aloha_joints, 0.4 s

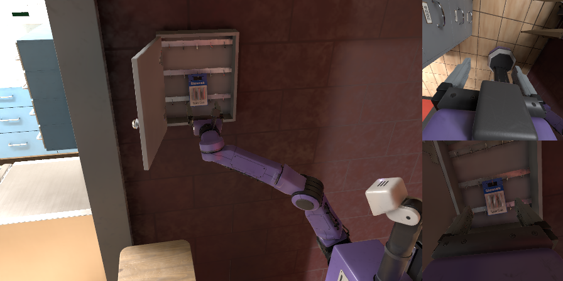R joints 155 -6 -36 55 -62 -71 -79, 504 -558 1419, 1 -95 32, -100 -1 -1, 92. L joints 151 0 0 33 106 164 105, 518 247 1195, 0 0 -100, 0 -100 0, 94. Torso joints 566. Camera 670 552 1890, -15 -86 -48, -98 18 0
[2.632, -0.002, -0.007, 0.569, 1.846, 2.867, 1.838, 1.00, 2.699, -0.108, -0.636, 0.957, -1.087, -1.235, -1.371, 0.98, 0.566]

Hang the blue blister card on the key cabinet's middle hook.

[2.632, -0.001, -0.007, 0.569, 1.847, 2.865, 1.839, 1.00, 2.704, -0.128, -0.628, 0.967, -1.067, -1.256, -1.371, 0.98, 0.566]
